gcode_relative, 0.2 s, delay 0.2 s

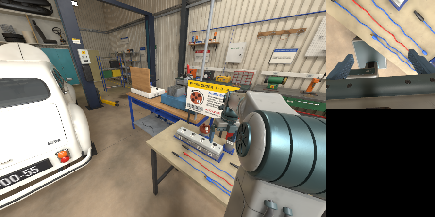R 442 -176 285, 0 0 -100, 0 -100 0, 110. Base. Camera 15 147 674, 90 -3 -43, -4 -100 0

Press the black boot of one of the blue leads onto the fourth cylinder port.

G91 G1 X0.1 Y0.0 Z-17.7
